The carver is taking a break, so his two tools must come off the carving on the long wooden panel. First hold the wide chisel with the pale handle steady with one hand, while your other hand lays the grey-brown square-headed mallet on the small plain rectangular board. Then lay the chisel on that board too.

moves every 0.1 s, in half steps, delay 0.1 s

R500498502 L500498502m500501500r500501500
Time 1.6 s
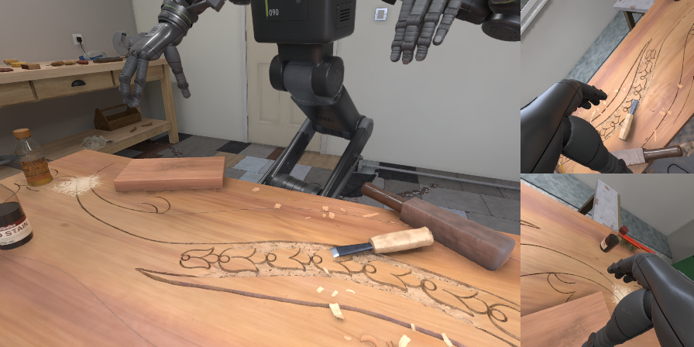C526 R450527395500600500434500425096t515488623i521606624m504606625r487607622l472604602e421459477 L560505370500600500566500575096t515512623i521394624m504394625r487393622l472396602e639488424

L504512497498502500500t500494501i500506501m500506500r500506500l500504502
L511534490494506501500t500489501i500511501m500512500r500512500l500509504
L518556485490510501500t500489501i500512501m500512500r500512500
L522570481488514502500t500487500i500512500m500512500r500512500
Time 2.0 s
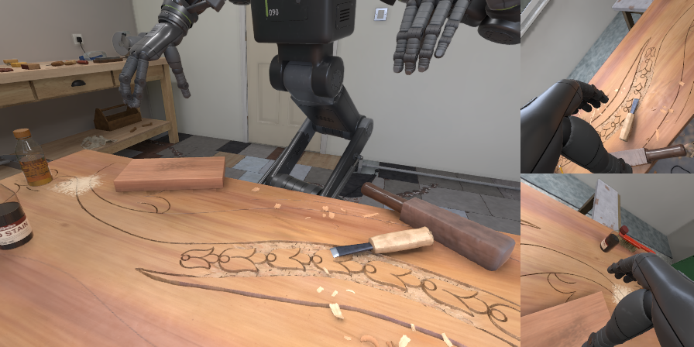C526 R450527395500600500434500425096t515488623i521606624m504606625r487607622l472604602e421459477 L562511368500600497569502573087t515504624i521403626m504402625r488402622l472402605e639489427

L523580477488516502500t500495501i500502500m500501500r500506500l501505503
L527586474486516502500t500482500i500509500m500504500r500506500l501506503
L529586474486516502500t500497500i500503500m500504500l501506503e501518540
L527586474486518502500t500491500i500505500m500504500
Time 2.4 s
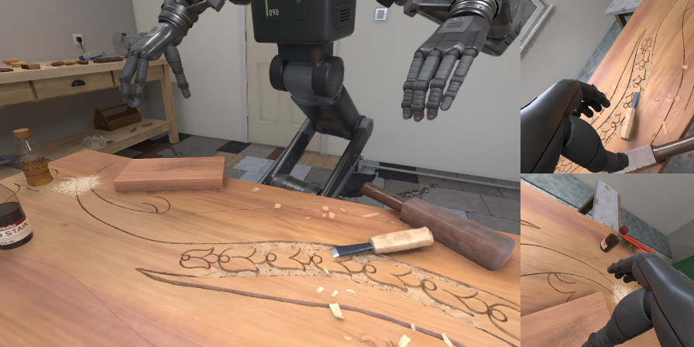C526 R450527395500600500434500425096t515488623i521606624m504606625r487607622l472604602e421459477 L567529362497599488576509564065t515490625i521412626m504409625r488411622l473408608e639496437

L527582474486518502500t501478496i500513499m500510499
L529578474484518504500t500503500i500499500m500502500
L525568477486518504500i500497500
L520558481488514504500
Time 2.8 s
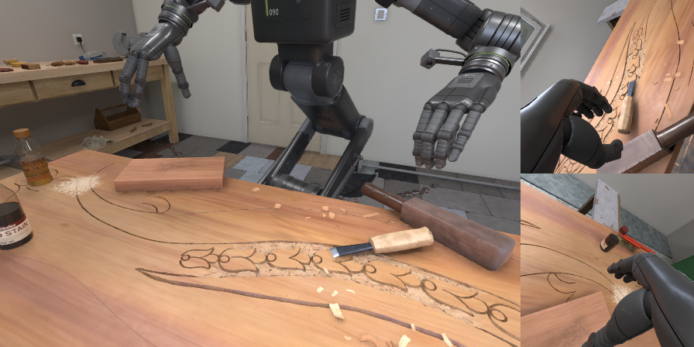C526 R450527395500600500434500425096t515488623i521606624m504606625r487607622l472604602e421459477 L573547356493598479584517552049t515481624i521419626m504416625r488413622l473411609e639499442

L514550486492510501500
L509542491496506501500m500499500
L505528495
L502510500498500500500
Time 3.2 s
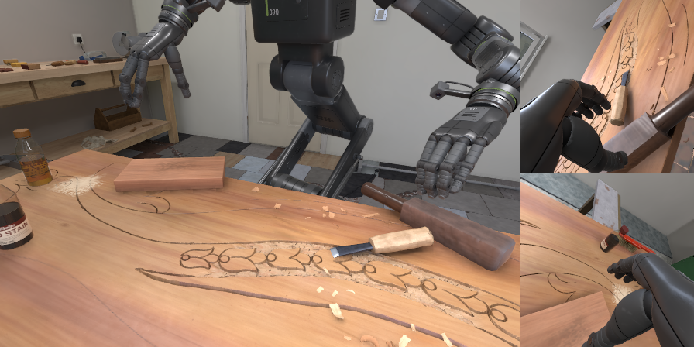C526 R450527395500600500434500425096t515488623i521606624m504606625r487607622l472604602e421459477 L576556353490596476587520545063t515492625i521414626m504414625r488413622l473411609e637503442

hold
hold
hold
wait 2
L498494502
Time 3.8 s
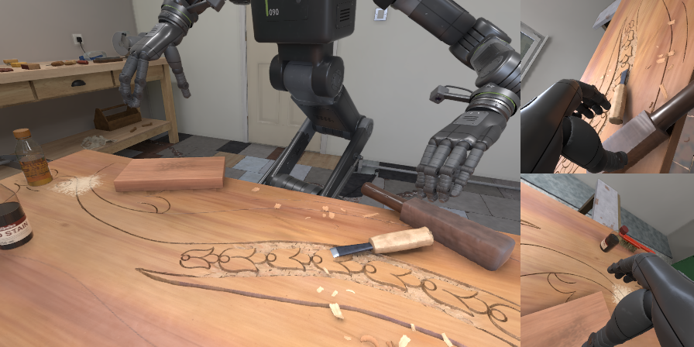C526 R450527395500600500434500425096t515488623i521606624m504606625r487607622l472604602e421459477 L576558352490596475587521545064t515492625i521414626m504414625r488413622l473411609e636504442

hold
L500496502
hold
hold
L500520502t500499500i500503500m500503500r500503500l500502500
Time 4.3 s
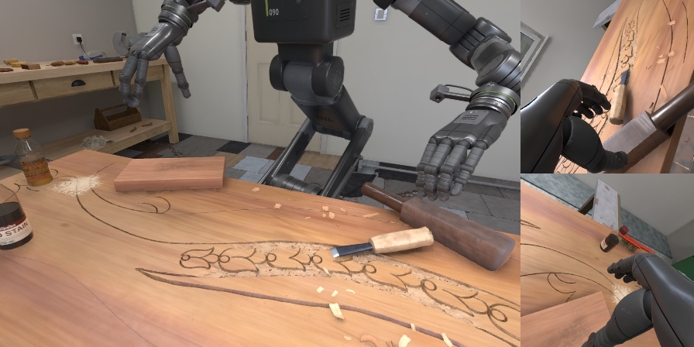C526 R450527395500600500434500425096t515488623i521606624m504606625r487607622l472604602e421459477 L576558353490596475587521545064t515492625i521414626m504413625r488413622l473411609e636504442

L500542500t500497500i500502500m500501500r500504500l500504500
L500548500t501484499i500508500m500504500
L500546500t500498500i500501500m500502500
L500538502t500490499i500507500m500505500
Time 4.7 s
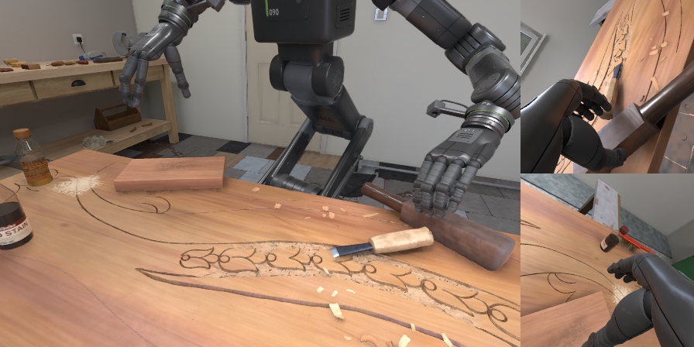C526 R450527395500600500434500425096t515488623i521606624m504606625r487607622l472604602e421459477 L577566352490596475587521545052t516484625i521419626m504416625r488416622l473415609e634507442

L500528502t499506500i500498500m500501500
L500514502
Lm500498500
Lt500503500
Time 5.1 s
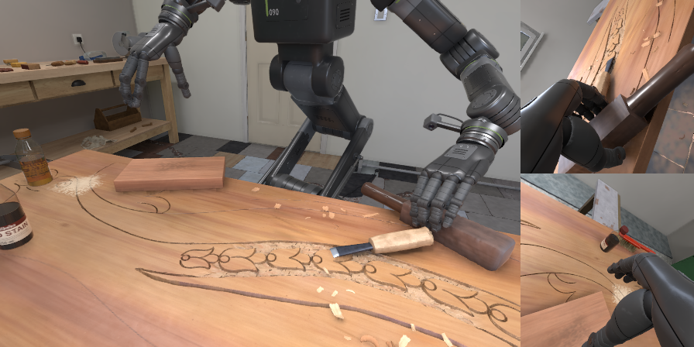C526 R450527395500600500434500425096t515488623i521606624m504606625r487607622l472604602e421459477 L577572352490596475587521545054t515487625i521418626m504418625r488417622l473415609e632510442

hold
Lt500497500i500502500m500503500r500503500l500503500
L500498500t500491500i500508500m500509500r500508500l500508500
Lt500488500i500512500m500512500r500512500l500512500
Lt500489500i500512500m500512500r500512500l500511500
Lt501500500i500505500m500504500r500506500l500506500
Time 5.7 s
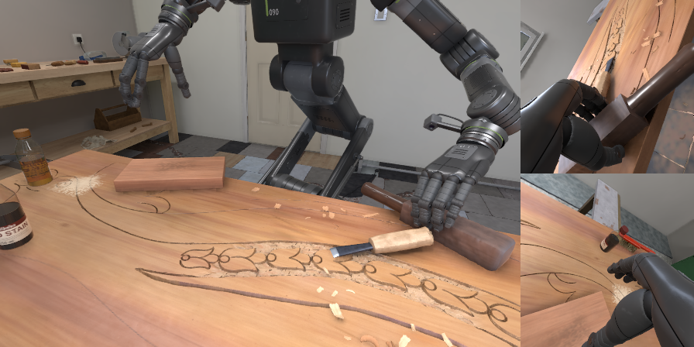C526 R450527395500600500434500425096t515488623i521606624m504606625r487607622l472604602e421459477 L577572352490596475587521545047t515484625i521422626m504422625r488421622l473420609e632511442

Lt501486497i500506499m500502499r500502499
Lt503470491i499513496m500504497r500504499
Lt504459485i499518494m500508496r500505499
Lt503462486i499520494
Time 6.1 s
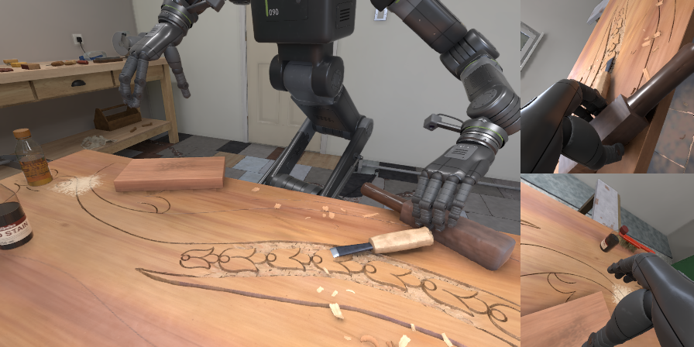C526 R450527395500600500434500425096t515488623i521606624m504606625r487607622l472604602e421459477 L577572352490596475587520545039t515480624i521427626m504426625r487426622l473428609e632510442

L498496502500500500500t503462486i500524494m501513497l500503500
Li500524493r501507498l500502500
Lt502463486
Lm500513496l500502500
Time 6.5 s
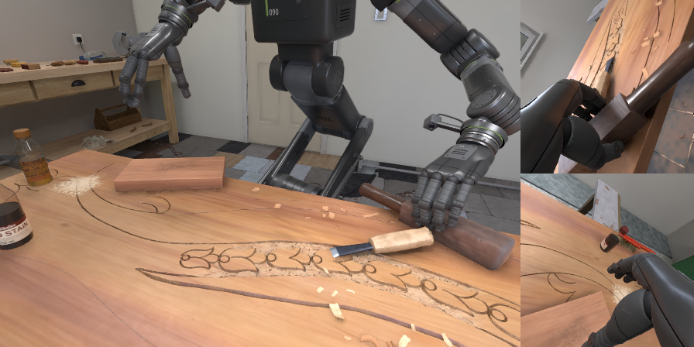C526 R450527395500600500434500425096t515488623i521606624m504606625r487607622l472604602e421459477 L577572352491596475587520545037t516479624i521426626m504426625r487426622l473429609e632510442

Rt500502501i500498501m500497500r500497500l500498501 L500494502
Rt500508501i500492501m500492500r500492500l500494503 L498474502
Rt500511501i500489501m500488500r500488500l500492504 L492450503500498500500
Rt500512500i500488500m500488500r500488500 L472428504498494500500t501461485i499522494r500505499l500502500
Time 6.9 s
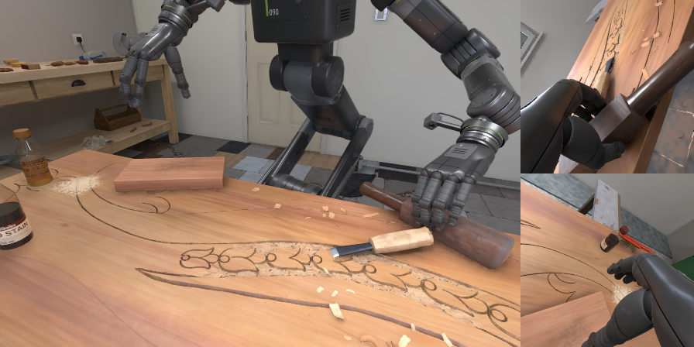C526 R450528395500600500434500425096t515491624i521603625m504603625r488603622l472602604e421459477 L577571353491597476587520545037t516479624i521427625m504427625r488427621l473431609e632510442

Rt500505501i500498500m500499500r500495500l501496502 L451420509500490500500
Rt500519501i500491501m500496500r500496500l501496502 L425436512500486500500
Rt500502500i500499500m500499500 L405460515500480500500
R497498504496492499500t501515499i500491500m500494500l500497501 L395478514500478502500e441576494
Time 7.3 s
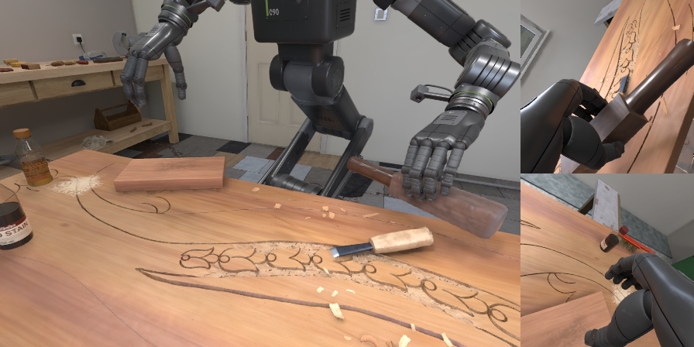C526 R450527395500600500434500425076t515503625i521593626m504595625r488593622l472595607e421459477 L567557354493597475584519551037t516479624i520427625m504427625r487427621l472432609e635506440

R495498507492484497500t500493499i500502499m500498500 L393484512498476502500e419592497
R491498511489480495500 L393488514498476500500
R491498511487476492500 L391490516498476500500t500461485m501511497
R489498511487474492500i500501500 L393492514498478500500
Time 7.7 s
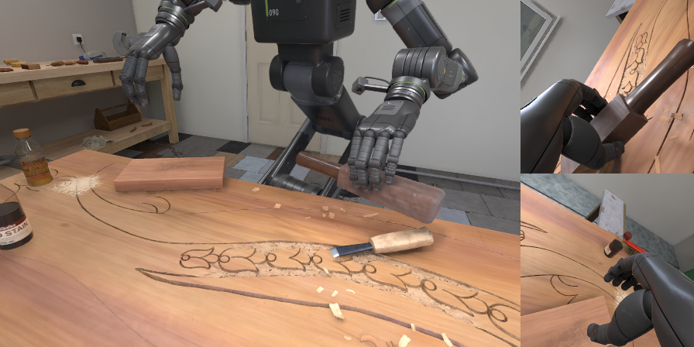C526 R449527396502600495441497419068t515507625i521589625m504591625r488591622l472592608e417460481 L544555356497597474574520565037t516479624i520427625m504427625r487427621l472432609e618523438

R489498511487472492500 L393492514498478500500
R489498511487472490500 L393492514498478500500
R489498511489476489500 L395496516500478500500
R491498511491480491500 L395498516500476500500t499461485r501505499
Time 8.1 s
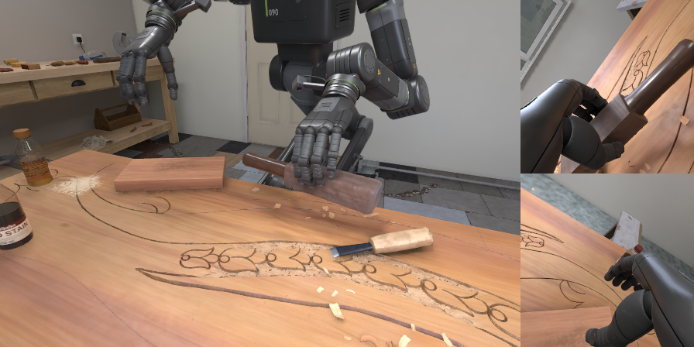C526 R447528398511599487459493409072t515503624i521590625m504591625r488591622l472592608e411462492 L521555359501596474561520576037t516479624i520427625m504427625r487427622l472432609e593537437

R493498509491482493500 L395500514498476500500e393512488
R495498507493484493500 L397504514498478500500e420496462
R495498505495488495500 L403508513498478500500e435488448
R498498502497494496500 L417512513500482500500e443486451
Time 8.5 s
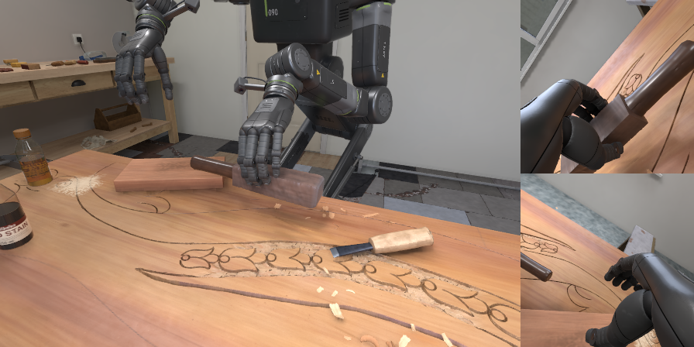C526 R446528399519597483471489405072t515503624i521590625m504591625r488591622l472592608e408463498 L498556362505596474547520586037t515479624i520427625m504427625r488427622l472432609e570541434

L431516511500486500500e452484458
L448522507500490500500e468484468
R501496504 L464522505e478486475
L482512504e492494485
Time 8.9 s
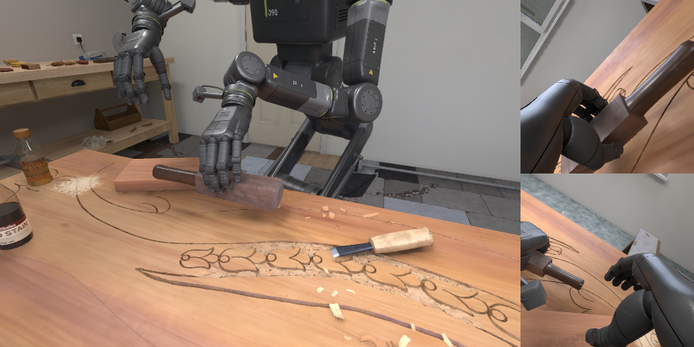C526 R445527399521596483474488404072t515503624i521590625m504591625r488591622l472592608e408463499 L482561364509596475537520591037t514479624i520427625m504427625r488426622l472432609e559537425

R502498502 Le497498494
hold
L502494502
hold
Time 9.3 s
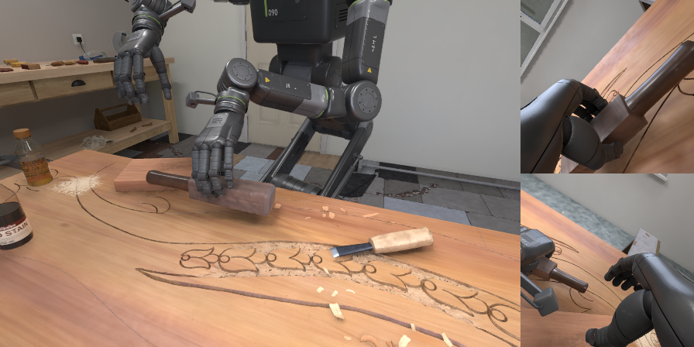C526 R445527399521596483474488404072t515503624i521590625m504591625r488591622l472592608e407463500 L479563364509596475537520591037t514479624i520427625m504427625r488426622l472432609e559536424

hold
hold
R503496504 L502494500
hold
hold
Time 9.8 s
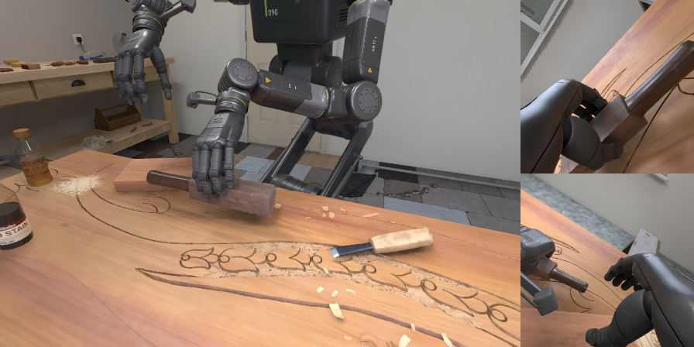C526 R445527399521596483474488404072t515503624i521590625m504591625r488591622l472592608e407463500 L480563364509596475537520591037t514479624i520427625m504427625r488426622l472432609e559537424

hold
L502510502498498500500
L501524504498496500500
L501530504e503498496
L500524502e505496489
